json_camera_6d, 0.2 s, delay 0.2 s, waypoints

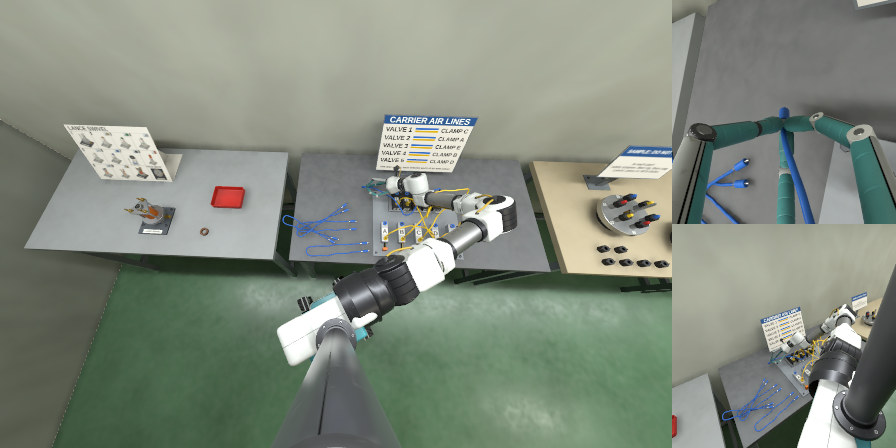R 174 -198 1223, -63 -7 77, 62 56 55, 1, tips 0 -8 201, 6 3 200, -4 5 201. Base. Head -28 69. Camera 1139, -1 -36 -93
{"arm": {"position": [0.174, -0.198, 1.223], "rotation": [0.470, -0.824, 0.315, 0.616, 0.562, 0.552], "gripper": 0.001, "thumb": [0.000, -0.008, 0.201], "index": [0.006, 0.003, 0.200], "middle": [-0.004, 0.005, 0.201]}, "base": [0.000, 0.000, 0.000], "head": [-0.482, 1.200]}

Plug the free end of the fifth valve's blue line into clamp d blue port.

{"arm": {"position": [0.177, -0.205, 1.203], "rotation": [0.469, -0.827, 0.311, 0.622, 0.559, 0.549], "gripper": 0.030, "thumb": [0.000, 0.016, 0.191], "index": [-0.021, -0.012, 0.187], "middle": [0.021, -0.012, 0.187]}, "base": [0.000, -0.001, -0.001], "head": [-0.478, 1.200]}
